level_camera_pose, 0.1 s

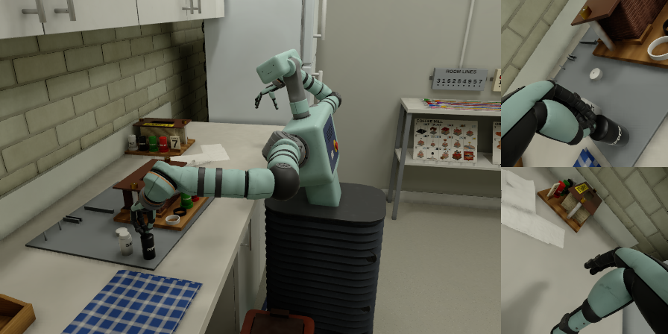R 74 447 1845, 0 100 0, -95 0 30, 81, tips 13 -10 103, 18 89 104, 3 90 105. L -285 550 898, 0 100 0, 86 0 -51, 0, tips 13 -38 102, 19 -47 104, 5 -46 103. Base. Camera 640, 0 38 93, 100 1 0
R518612711500600500405500530081t500500500i500500500m500500500 L429637474500600500586500449000t500500500i500500500m500500500 B500500500

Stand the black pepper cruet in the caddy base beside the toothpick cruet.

R519612711500600500405500530081 L429637474500600500586500449035t499525503i501482501m501479502
